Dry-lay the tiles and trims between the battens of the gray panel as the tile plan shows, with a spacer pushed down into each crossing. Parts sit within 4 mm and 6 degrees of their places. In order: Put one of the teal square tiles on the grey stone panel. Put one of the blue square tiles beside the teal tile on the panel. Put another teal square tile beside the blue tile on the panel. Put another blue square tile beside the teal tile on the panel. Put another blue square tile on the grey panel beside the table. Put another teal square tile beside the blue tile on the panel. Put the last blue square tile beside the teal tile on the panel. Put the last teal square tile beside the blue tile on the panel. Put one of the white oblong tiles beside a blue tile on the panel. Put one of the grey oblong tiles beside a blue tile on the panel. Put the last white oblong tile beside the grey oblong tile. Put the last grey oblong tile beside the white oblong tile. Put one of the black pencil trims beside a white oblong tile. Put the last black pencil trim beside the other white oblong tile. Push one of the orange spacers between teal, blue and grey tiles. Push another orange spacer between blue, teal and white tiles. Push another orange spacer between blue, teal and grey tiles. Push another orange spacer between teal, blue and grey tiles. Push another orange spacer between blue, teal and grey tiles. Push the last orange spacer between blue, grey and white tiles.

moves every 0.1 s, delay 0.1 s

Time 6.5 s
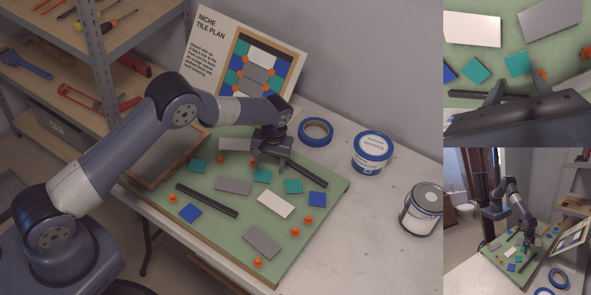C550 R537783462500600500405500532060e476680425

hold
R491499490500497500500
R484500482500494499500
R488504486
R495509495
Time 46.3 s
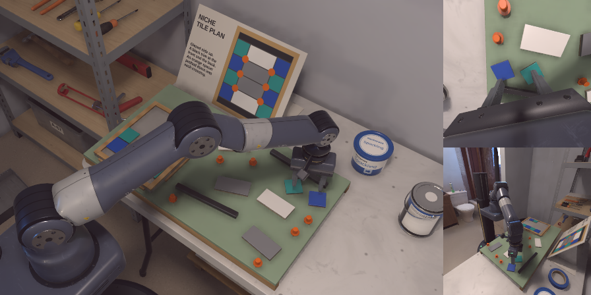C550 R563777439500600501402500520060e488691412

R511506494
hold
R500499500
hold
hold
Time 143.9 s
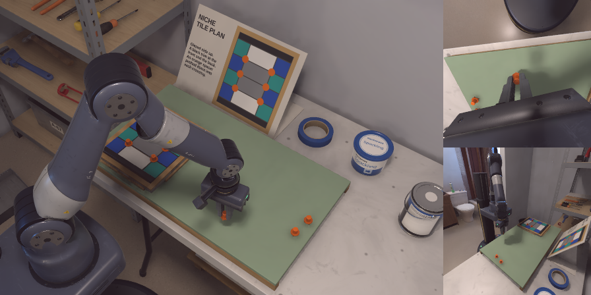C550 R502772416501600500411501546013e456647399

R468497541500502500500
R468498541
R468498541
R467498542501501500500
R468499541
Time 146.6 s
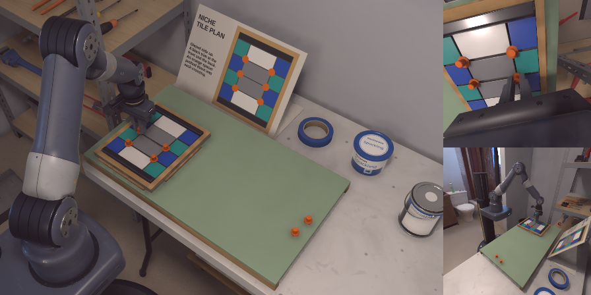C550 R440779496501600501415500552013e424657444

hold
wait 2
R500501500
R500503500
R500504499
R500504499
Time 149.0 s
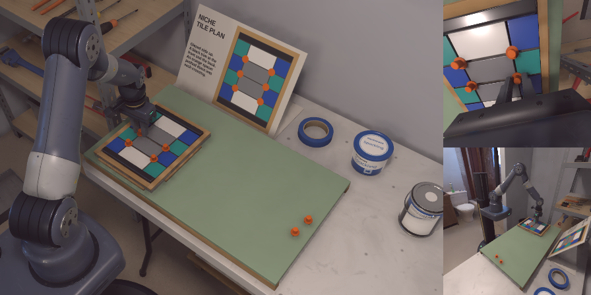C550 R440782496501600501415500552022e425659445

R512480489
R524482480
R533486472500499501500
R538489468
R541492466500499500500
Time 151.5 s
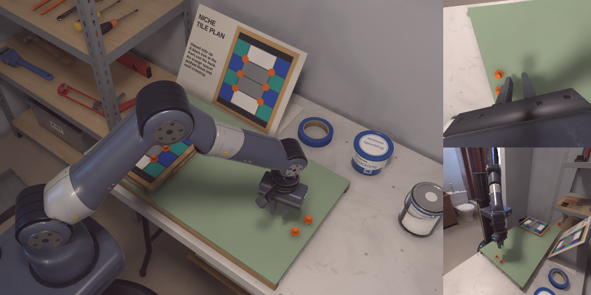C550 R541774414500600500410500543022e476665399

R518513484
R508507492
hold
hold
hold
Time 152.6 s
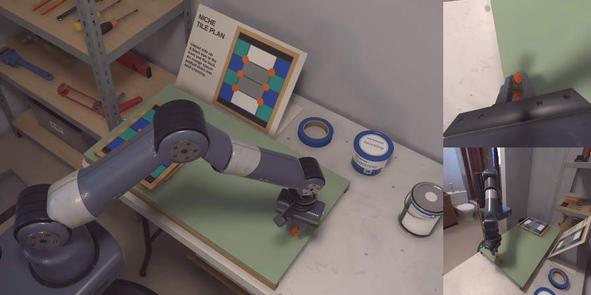C550 R549780407501600500409500542022e482672396

hold
R500500500
R502503504
R503507509
R502510507
R500513502
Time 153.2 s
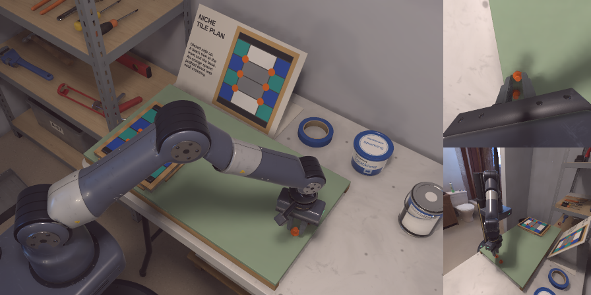C550 R550781409501600500409500542022e483673397

R499511500500499500500
R499506500
hold
hold
R500500500500500500486
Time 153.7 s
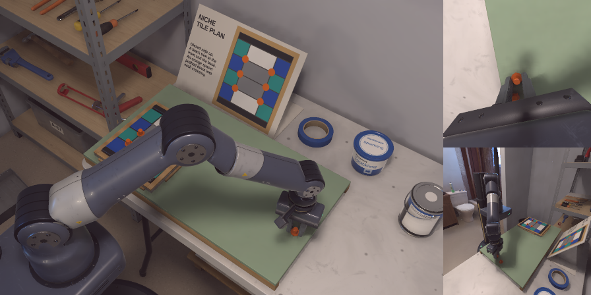C550 R550786410500600500409500542022e485676398

hold
hold
hold
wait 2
R499490499
R497480501
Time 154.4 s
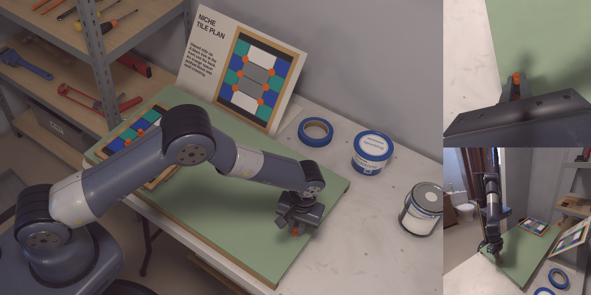C550 R550786410500600500409500542013e484675398

R490476509500501500500
R481478519
R472482528500501500500
R466486533500501500500
R462490536500502500500
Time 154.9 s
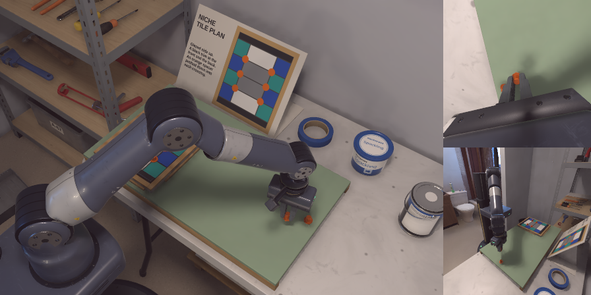C550 R543776417501600500410500543013e477667401

R461492537
R462494537501501501500
R462495537501502500500
R462496537500502500500
R462497537
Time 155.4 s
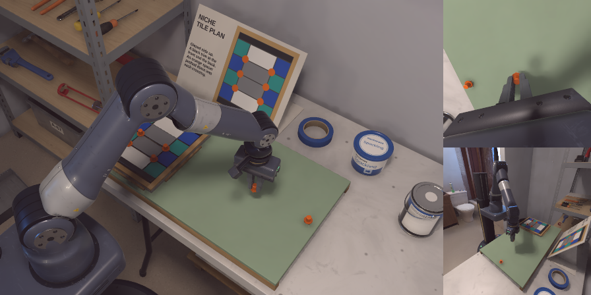C550 R522772438501600500411501546013e465658411

R461498537500501501500
R462499537501502501500
R462500537501502500500
R462501537
R462502536500501500500
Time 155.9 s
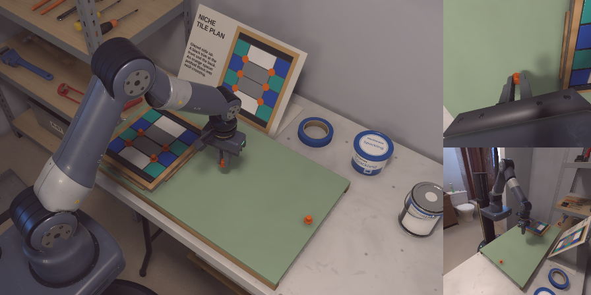C550 R501771458501600500412501548013e454654421

R462503536500502501500
R461505537
R463506536501501500500
R465508534501502500500
R467510532
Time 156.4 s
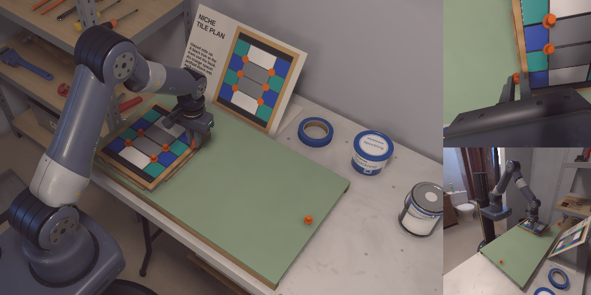C550 R480774479501600500414501551013e444655432

R475512525
R482511517501501500500
R490507508
R497502502
hold
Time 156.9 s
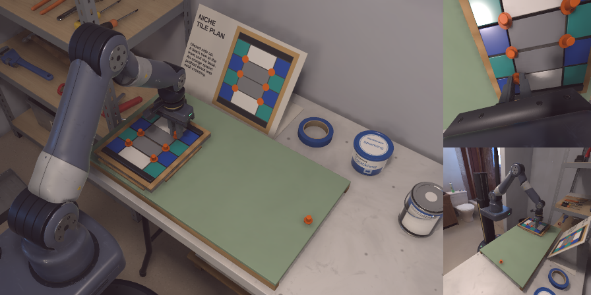C550 R468779491501600501415500552013e439660441

hold
hold
hold
R501499498
hold
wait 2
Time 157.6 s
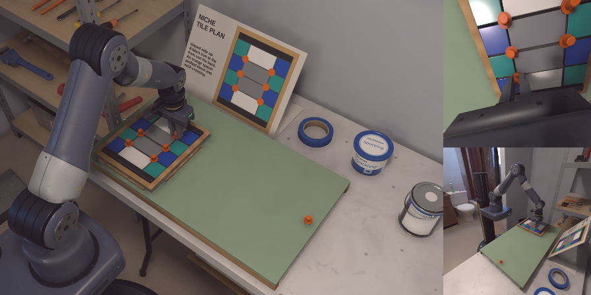C550 R468779491500600501415500552013e440660441

R500500499
R500501499500499500500
R500503499500498500500
R500504499
R500504499
R500504499
R500505499
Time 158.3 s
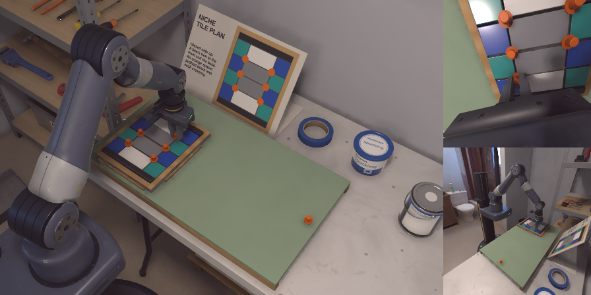C550 R468781491500600501414500551013e440661441

R500504499
R500504499
R500499499
hold
hold
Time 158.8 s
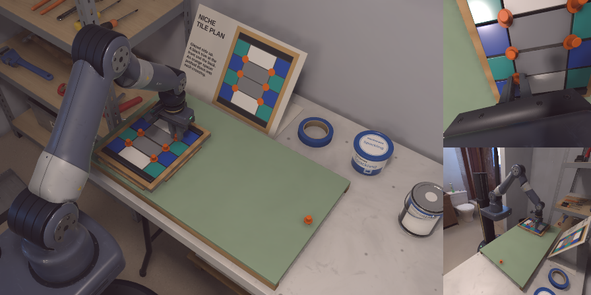C550 R468782491500600501414500551013e440662442

hold
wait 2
R500500499500500500510
R500500499500500500509
hold
hold
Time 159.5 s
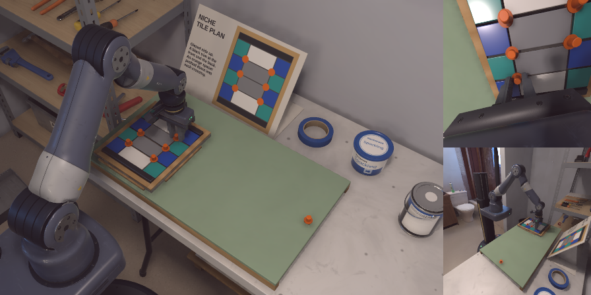C550 R469782491500600501414500551022e440662442

R500497499
R500489499
R502481497500501500500
R511478490500503500500
R522481481500505500500
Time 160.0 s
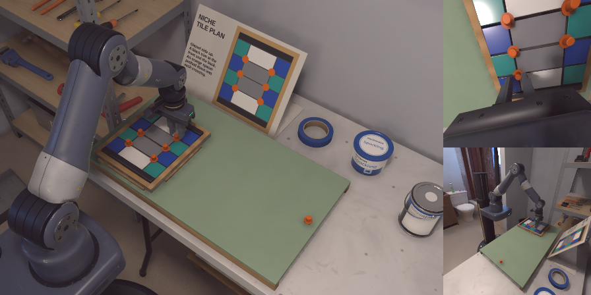C550 R469777490500600500415500552022e439659440

R533485473500508500500
R538489468500510500500
R540491465500510500500
R541493465500510500500
R541495466500510500500
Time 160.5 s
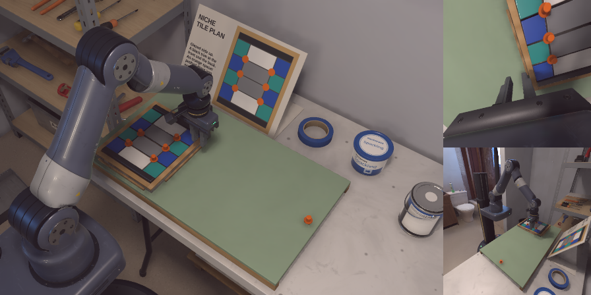C550 R488770474500600501424500565022e446655429

R541497466500510500500
R541498466500510500500
R541499466500510499500
R541500465499510499500
R540500466499510500500
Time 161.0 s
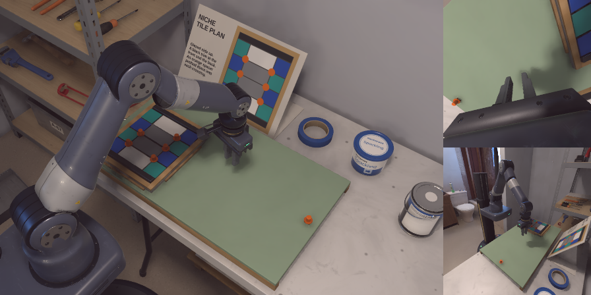C550 R511769456500600501438499578022e458656420

R541501466500510500500
R541503466500510500500
R540504466500510499500
R540505466500510499500
R540506466500510499500
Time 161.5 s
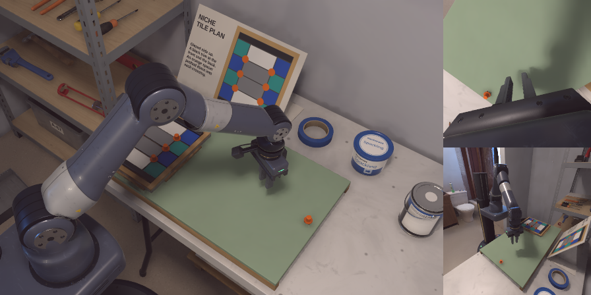C550 R534771437500600501454499589022e470662411

R539508467499510500500
R537510469499510500500
R533512472500510499500
R525514477500508499500
R516514485500506500500
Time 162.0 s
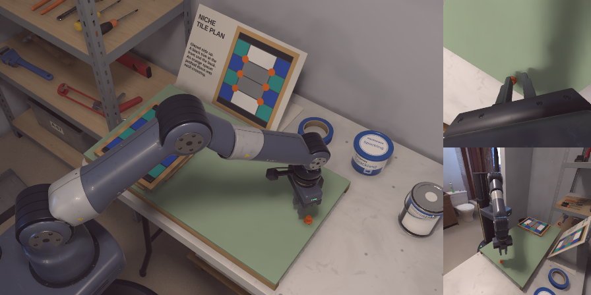C550 R554776420500600500472500596022e483675403

R508508493
hold
R499498500500500499500
R499499500
R500500500
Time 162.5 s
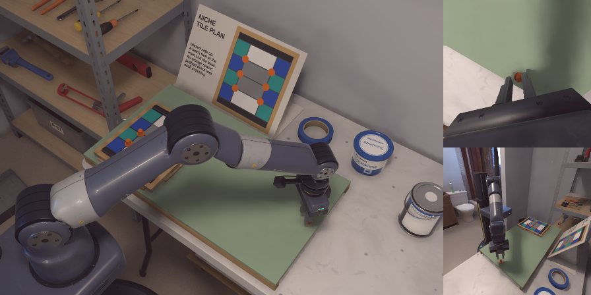C550 R558779418500600500476500597022e486680401

R505503502
R509506503
R505511502500499500500
R501512500
R499510500
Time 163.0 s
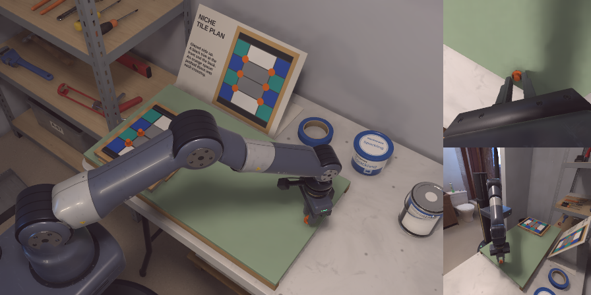C550 R560783419500600500475500597022e488684402

R499506500
hold
hold
R499499499500500500485
hold
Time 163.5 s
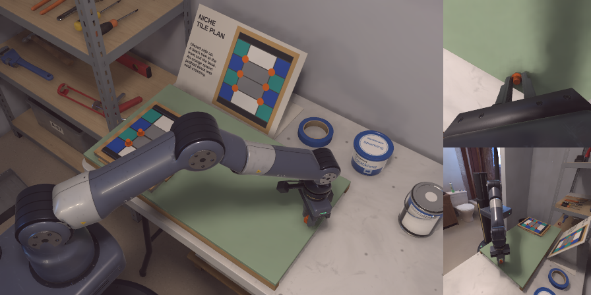C550 R560786419500600500475500597022e489686402

hold
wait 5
R499500500
R498500501
hold
hold
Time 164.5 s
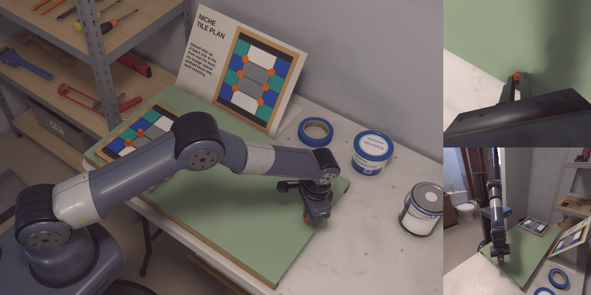C550 R560786419500600500475500597012e489686402

R499498499
R500490499
R499481501
R489477508500498499500
R477479517500496500500
R467483525500494500500
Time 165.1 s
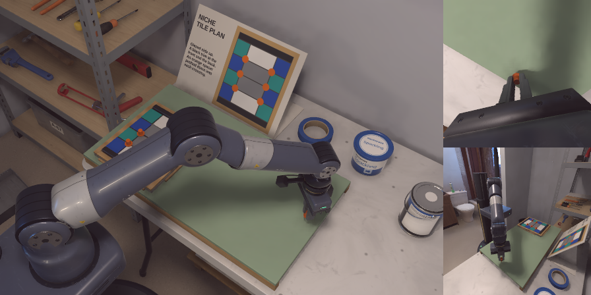C550 R557778421501600500473500596012e484678404

R461487530500492500500
R457489533500492500500
R457492533500492501500
R456494533500492501500
R456494533500492500500
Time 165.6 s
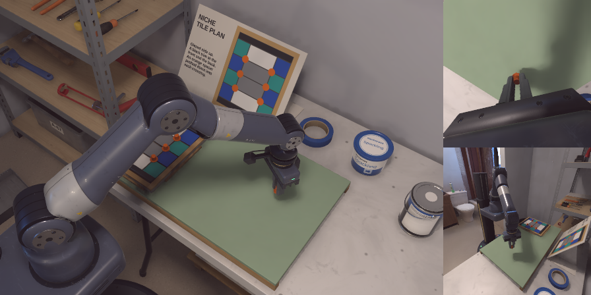C550 R538773436501600500461500592012e474666411

R457495533501492500500
R456496534501491501500
R457497533500492501500
R457498533500492500500
R457499533500492500500
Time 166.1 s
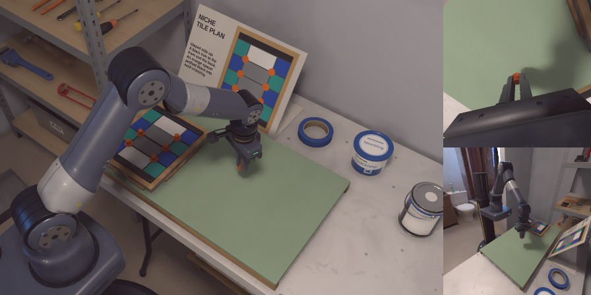C550 R514771455500600500447500585012e461658419

R457499532500492500500
R457499533501492500500
R457500532501491501500
R457501533500491501500
R457502533500492500500
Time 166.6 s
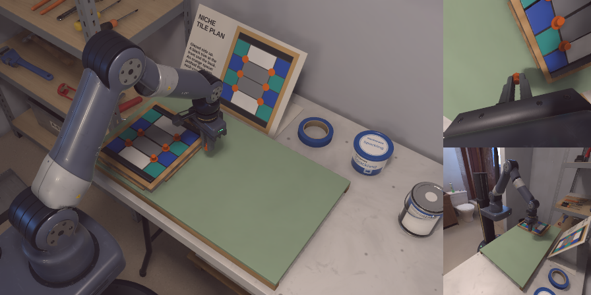C550 R490771474501600500434500575012e449655428

R457503533501492500500
R458503532501492501500
R458504532500492501500
R458506532500492500500
R459508531501492500500
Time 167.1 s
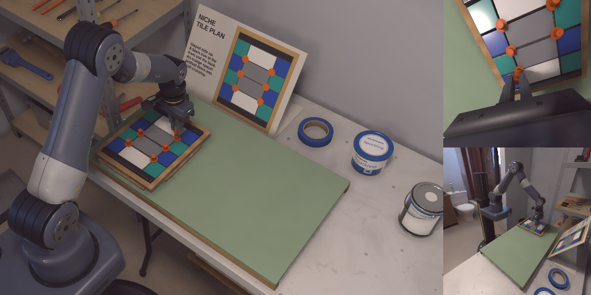C550 R467773492500600500423500564012e437657438

R463509528501492500500
R470510523501493500500
R478511516500495501500
R489507507
R498502501501499500500
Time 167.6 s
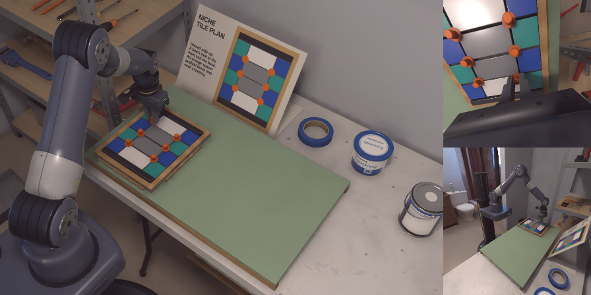C550 R449779506500600500415500553012e429663448

R500499499
hold
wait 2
R501499499
R502499499
hold
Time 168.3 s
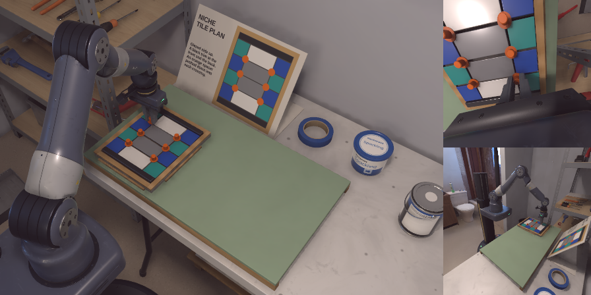C550 R448779507500600501415500552012e428663448

hold
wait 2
R500501498500499500500
R500502498500498500500
R500503498
R500504499
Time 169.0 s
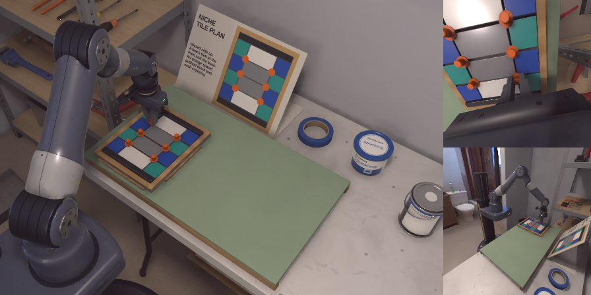C550 R448780507500600501414500551012e429664449

R500505499
R500505499
R500504499
R500499499
hold
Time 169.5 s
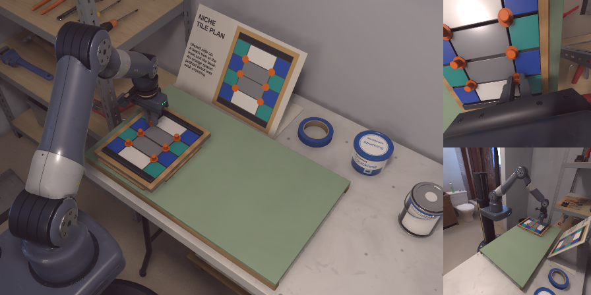C550 R448782507500600501414500551012e429665450

hold
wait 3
R500499499500500500510
R500499499500500500509
hold
hold
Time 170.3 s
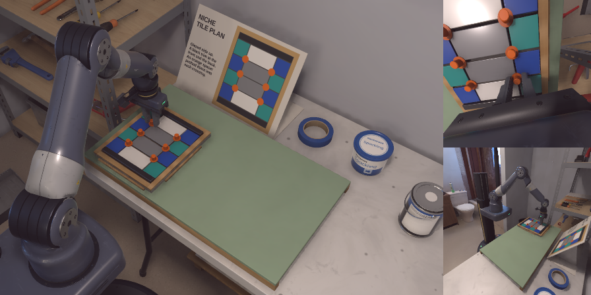C550 R448782507500600501414500551021e429665450

hold
R500492499
R500482499500500500540
R500472498500501500540
R501466497500503500540
R503459495500504500540
R505454492500504500540
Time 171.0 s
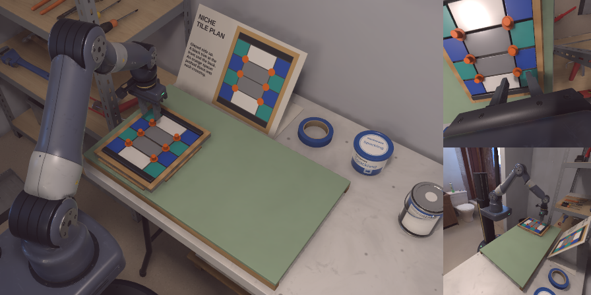C550 R448771506500600501415500553043e428659445

R509456487500505500540
R512462481500505500540
R514475479500504500540
R513491480500503500500
R509499486
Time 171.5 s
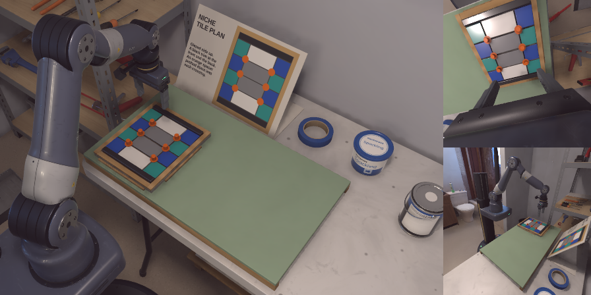C550 R453751499501600501420500559088e427648432

R503500495500501500500
hold
hold
hold
hold
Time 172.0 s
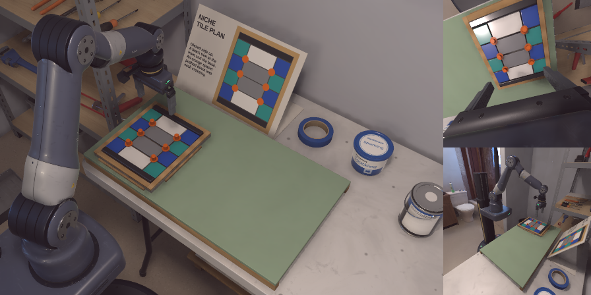C550 R456751496500600501421500561110e427647430

hold
hold
hold
hold
hold
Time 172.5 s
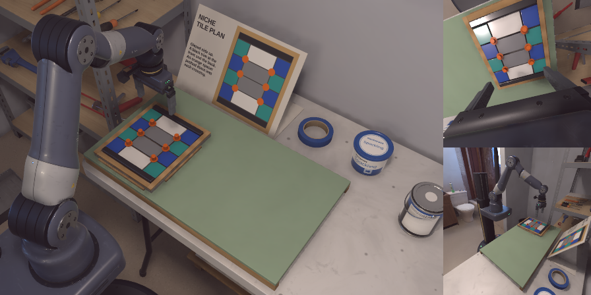C550 R456751496500600501421500561110e427647430

hold
hold
hold
hold
hold
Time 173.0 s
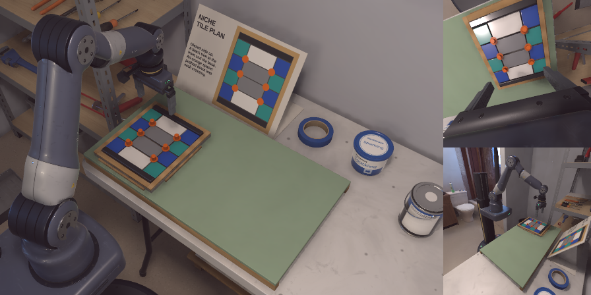C550 R456751496500600501421500561110e427647430

done
